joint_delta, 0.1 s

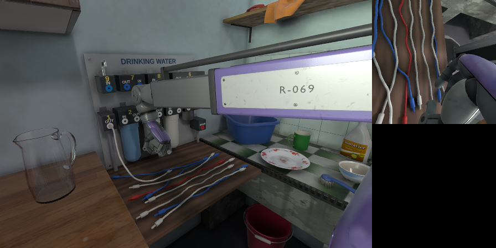R joints -11 84 197 0 -103 143, 673 127 153, 14 39 -91, -70 -61 -37, 9, tips 18 28 104, 18 68 106, 6 36 87, -9 31 79, -18 32 70. Torso joints 708. Base. Camera 128 370 462, 77 -56 -31, -60 -80 -3

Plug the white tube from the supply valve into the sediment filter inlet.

R470477500415461589499t500499500i500500500m500500500r500500499l500500501
